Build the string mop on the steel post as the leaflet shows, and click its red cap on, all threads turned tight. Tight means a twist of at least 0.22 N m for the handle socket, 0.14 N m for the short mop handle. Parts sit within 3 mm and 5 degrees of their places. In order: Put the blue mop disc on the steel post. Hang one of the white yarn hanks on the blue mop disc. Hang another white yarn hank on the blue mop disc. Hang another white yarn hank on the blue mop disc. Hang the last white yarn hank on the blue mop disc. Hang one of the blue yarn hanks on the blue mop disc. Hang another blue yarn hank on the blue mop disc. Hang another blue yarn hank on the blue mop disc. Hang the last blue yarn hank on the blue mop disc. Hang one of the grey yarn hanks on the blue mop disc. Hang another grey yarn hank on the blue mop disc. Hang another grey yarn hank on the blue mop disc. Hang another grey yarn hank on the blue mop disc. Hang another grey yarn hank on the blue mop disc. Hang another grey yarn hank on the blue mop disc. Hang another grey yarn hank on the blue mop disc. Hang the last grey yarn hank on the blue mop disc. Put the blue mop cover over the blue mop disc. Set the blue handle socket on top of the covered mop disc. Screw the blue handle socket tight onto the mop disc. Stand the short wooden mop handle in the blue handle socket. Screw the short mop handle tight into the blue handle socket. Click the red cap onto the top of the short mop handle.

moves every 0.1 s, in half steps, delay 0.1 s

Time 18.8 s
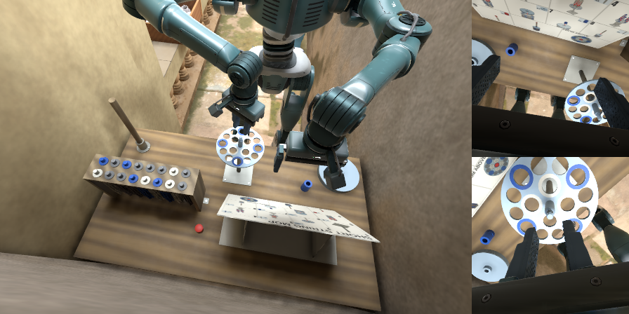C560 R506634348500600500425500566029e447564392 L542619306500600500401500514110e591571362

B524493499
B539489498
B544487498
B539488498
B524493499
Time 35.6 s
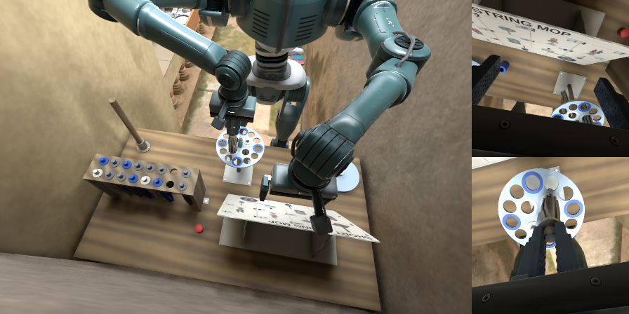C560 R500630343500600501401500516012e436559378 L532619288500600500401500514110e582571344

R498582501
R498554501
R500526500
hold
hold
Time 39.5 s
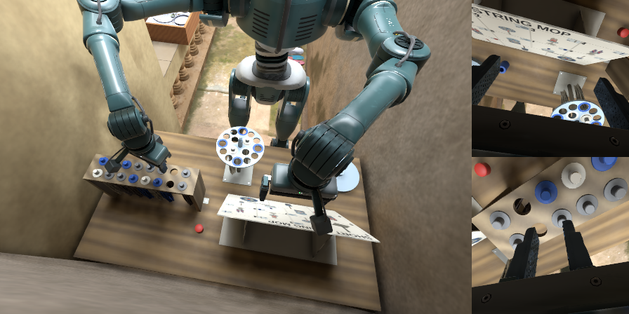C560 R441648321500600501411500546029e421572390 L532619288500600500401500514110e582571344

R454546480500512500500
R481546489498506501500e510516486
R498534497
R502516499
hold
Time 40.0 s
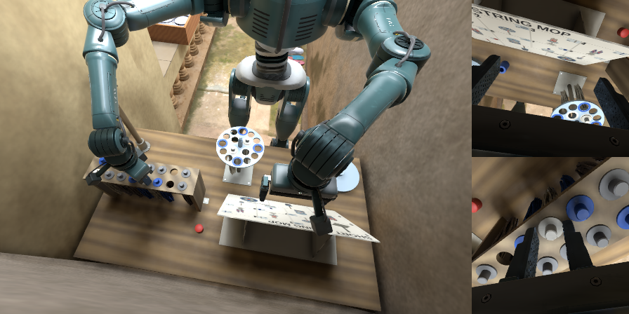C560 R430658317501600500416500555029e423578387 L532619288500600500401500514110e582571344

R500500500
hold
hold
R499502503
R499502503500500500471
hold
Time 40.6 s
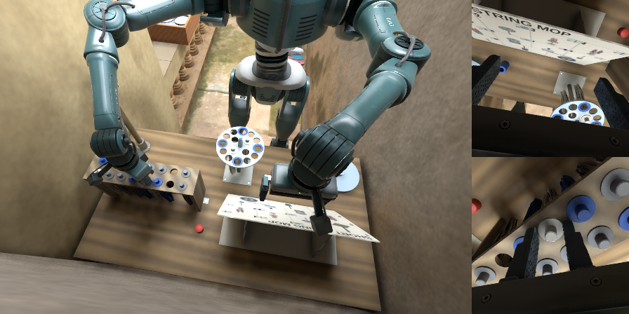C560 R430659317500600500416500555029e422578387 L532619288500600500401500514110e582571344

hold
hold
hold
hold
R500490500
R500472500
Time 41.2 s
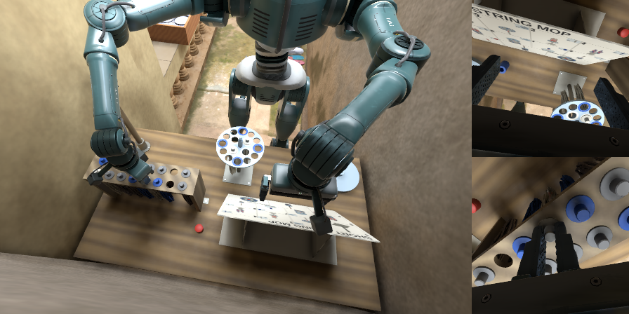C560 R430659317500600500416500555012e422578387 L532619288500600500401500514110e582571344

R499444498
R499418498
R502402499
R500394500
R500392500
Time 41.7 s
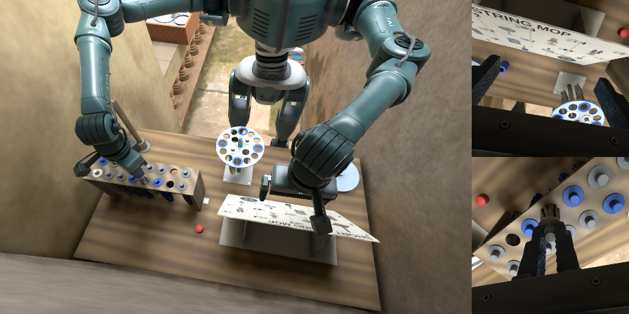C560 R430643317500600500416500555012e421571390 L532619288500600500401500514110e582571344

R500392500
R502392499e509456503
R502392499e514452500
R512396504500496500500
R533406510500494500500
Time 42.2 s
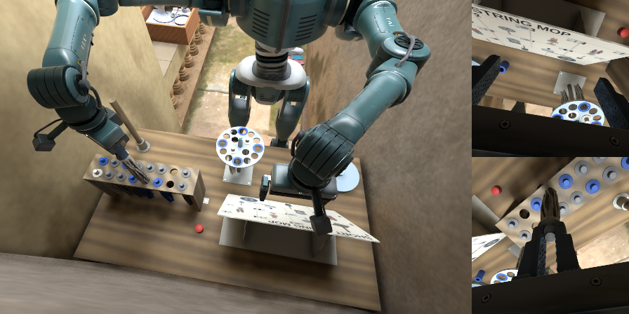C560 R430615317500600500417500555012e422560392 L532619288500600500401500514110e582571344

R559426517501490502500
R583452525503488501500
R596476531502486499500
R602488532500486500500e508480505
R602492532500484500500e513478499
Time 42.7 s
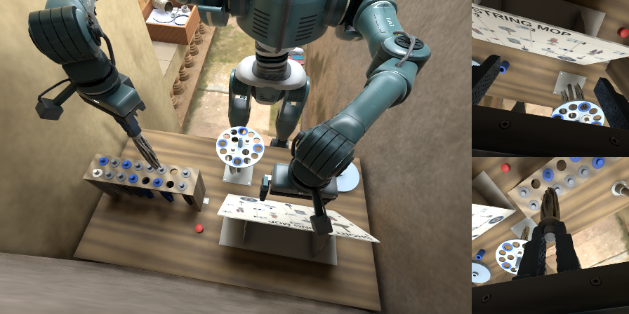C560 R444599321500600500413500549012e424553393 L532619288500600500401500514110e582571344

R603494534502484499500e518480491
R604494533501484497500e520484487
R603494531499484498500e525482484
R602494532500486500500e532482479
R602494532502486499500e537480476
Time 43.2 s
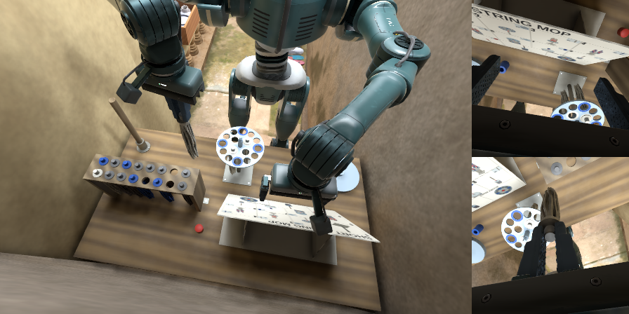C560 R473596330500600500406500534012e429547391 L532619288500600500401500514110e581571344

R604494533502484499500
R603492531500484500500
R599498532500484500500
R589508528499486498500
R567528523501490497500e535498477
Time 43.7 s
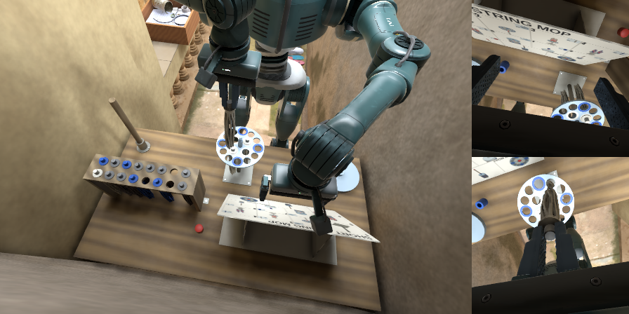C560 R498595337499600500403499523012e441542384 L532619288500600500401500514110e581571344

R540550515e521506482
R518560505
R506552501500500500500
R500534500
R500516500
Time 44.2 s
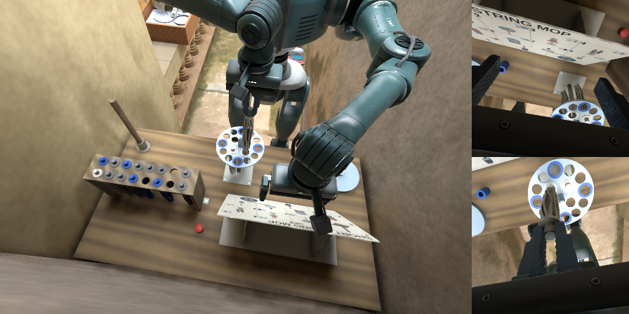C560 R511606341500600500401500517012e446544379 L532619288500600500401500514110e582571344

R500504500
hold
hold
R499520498
R499542498
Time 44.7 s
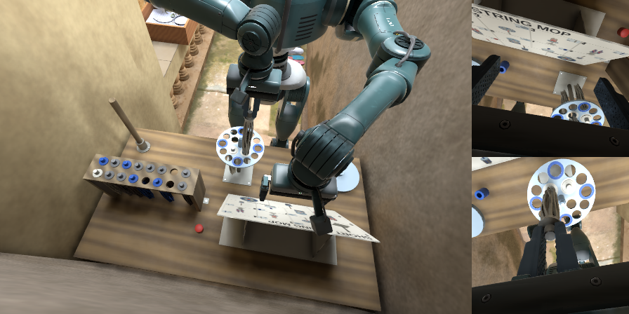C560 R511608341500600500401500517012e446545378 L532619288500600500401500514110e582571344

R499568498
R500584500e502530485
R500600500e504536481
R501610502e507544477
R501612502
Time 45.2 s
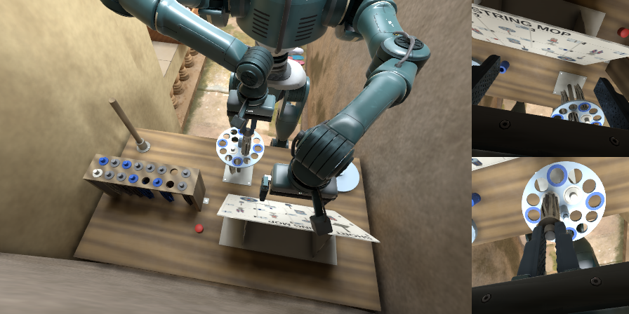C560 R511629341500600500401500517012e446552374 L532619288500600500401500514110e582571344

R498606501
R500582500
R500556500
R500528500
hold
